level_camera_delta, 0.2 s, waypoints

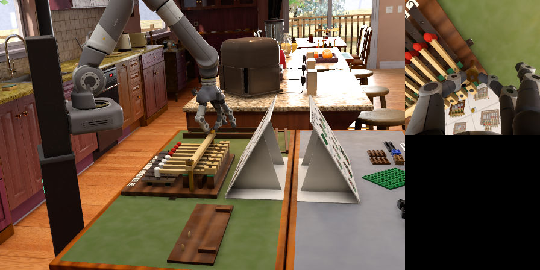R 9 489 1821, 0 100 0, 77 0 64, 23, tips 0 -25 175, 30 101 174, 0 22 178, -30 97 175. Base. Camera 627, -2 27 96, 100 6 0

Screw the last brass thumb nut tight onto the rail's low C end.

R499499500500553500486t500512496i500495502m500480492r500498501 B500500500
